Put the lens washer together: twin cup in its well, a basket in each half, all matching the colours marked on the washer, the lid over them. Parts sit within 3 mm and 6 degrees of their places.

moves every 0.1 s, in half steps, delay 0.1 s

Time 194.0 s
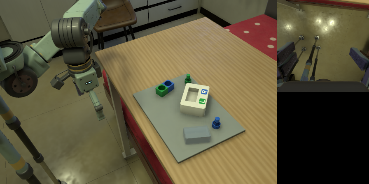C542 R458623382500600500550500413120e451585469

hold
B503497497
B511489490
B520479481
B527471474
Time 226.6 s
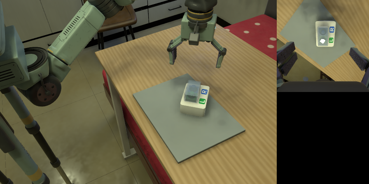C542 R536605401500600500594500467120e470573454

hold
hold
hold
hold
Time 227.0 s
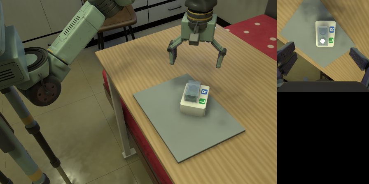C542 R536605401500600500594500467120e470573454

hold
hold
hold
hold
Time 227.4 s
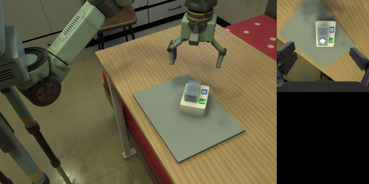C542 R536605401500600500594500467120e470573454

done
